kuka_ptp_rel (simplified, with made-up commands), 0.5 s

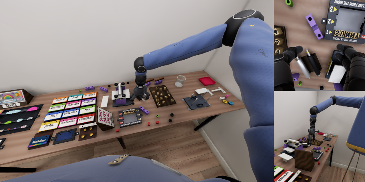R joints 102 11 -116 113 -64 1 73, 609 72 102, 1 0 -100, -45 89 0, 104, tips 0 -63 177, 15 63 179, -15 63 178. Torso joints 808. Base. Camera 135 10 755, 66 12 -74, 18 -98 0

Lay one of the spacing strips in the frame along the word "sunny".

PTP_REL {A1 0.82, A2 0.60, A3 -2.79, A4 -15.79, A5 1.82, A6 7.43, A7 -18.00}
GRIP(130.5)
SET_thumb({thumb_x 0.0, thumb_y -6.2, thumb_z 0.4})
SET_index({index_x 0.0, index_y 3.0, index_z -0.3})
SET_middle({middle_x 0.0, middle_y 3.0, middle_z -0.3})
SET_torso({t1 -2.0})
